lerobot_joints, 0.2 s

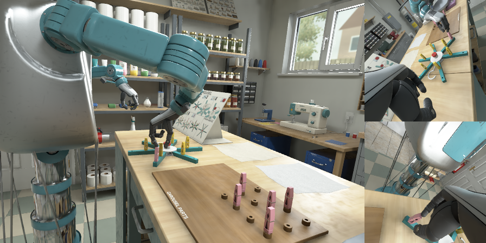R joints 66 58 -86 107 108 -71 -87, 322 -220 85, 2 -2 -100, -60 80 -2, 11, tips 15 27 124, 15 63 124, 7 43 74. L joints 52 60 -61 126 70 -59 0, 376 164 153, 0 0 -100, -50 87 0, 6, tips 17 -31 107, 18 -62 108, 6 -44 74. Torso joints 434. Base. Camera -95 -855 316, 62 76 -19, 78 -62 5
{"right_j1.pos": 66.2, "right_j2.pos": 58.1, "right_j3.pos": -85.6, "right_j4.pos": 107.0, "right_j5.pos": 107.8, "right_j6.pos": -71.4, "right_j7.pos": -87.0, "right_grip.pos": 11, "right_thumb_x.pos": 15.0, "right_thumb_y.pos": 27.1, "right_thumb_z.pos": 124.3, "right_index_x.pos": 15.4, "right_index_y.pos": 63.0, "right_index_z.pos": 124.0, "right_middle_x.pos": 6.7, "right_middle_y.pos": 43.1, "right_middle_z.pos": 74.0, "left_j1.pos": 52.0, "left_j2.pos": 60.0, "left_j3.pos": -60.8, "left_j4.pos": 126.2, "left_j5.pos": 70.4, "left_j6.pos": -58.5, "left_j7.pos": 0.2, "left_grip.pos": 7, "left_thumb_x.pos": 17.1, "left_thumb_y.pos": -31.5, "left_thumb_z.pos": 106.7, "left_index_x.pos": 18.0, "left_index_y.pos": -62.3, "left_index_z.pos": 107.7, "left_middle_x.pos": 6.4, "left_middle_y.pos": -43.5, "left_middle_z.pos": 73.7, "t1.pos": 433.7, "forward.pos": 0.0, "left.pos": 0.0, "turn_left.pos": 0.0}

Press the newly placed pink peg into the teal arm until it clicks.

{"right_j1.pos": 65.8, "right_j2.pos": 57.9, "right_j3.pos": -86.1, "right_j4.pos": 106.5, "right_j5.pos": 106.8, "right_j6.pos": -70.9, "right_j7.pos": -87.1, "right_grip.pos": 14, "right_thumb_x.pos": 14.9, "right_thumb_y.pos": 27.3, "right_thumb_z.pos": 124.3, "right_index_x.pos": 14.4, "right_index_y.pos": 69.5, "right_index_z.pos": 126.0, "right_middle_x.pos": 5.8, "right_middle_y.pos": 43.4, "right_middle_z.pos": 73.4, "left_j1.pos": 52.2, "left_j2.pos": 59.8, "left_j3.pos": -60.7, "left_j4.pos": 126.1, "left_j5.pos": 70.5, "left_j6.pos": -58.7, "left_j7.pos": 0.2, "left_grip.pos": 7, "left_thumb_x.pos": 17.1, "left_thumb_y.pos": -31.4, "left_thumb_z.pos": 106.7, "left_index_x.pos": 18.0, "left_index_y.pos": -62.2, "left_index_z.pos": 107.7, "left_middle_x.pos": 6.4, "left_middle_y.pos": -43.6, "left_middle_z.pos": 73.9, "t1.pos": 433.2, "forward.pos": -0.1, "left.pos": -0.2, "turn_left.pos": 0.0}
